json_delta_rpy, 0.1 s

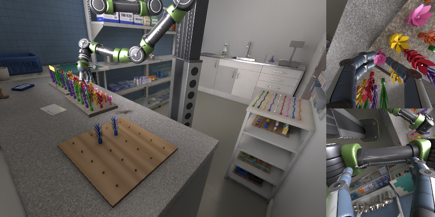R 258 -224 1550, 0 0 -100, 100 0 0, 126, tips 0 -75 146, 12 74 147, -12 74 147. L 595 -66 991, -1 -3 -100, 52 85 -3, 20, tips 0 19 146, 12 -18 146, -12 -18 147. Base. Camera 558 1020 1324, -40 -80 -45, -91 41 6

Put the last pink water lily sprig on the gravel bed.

{"left": {"grip": 0.03}}
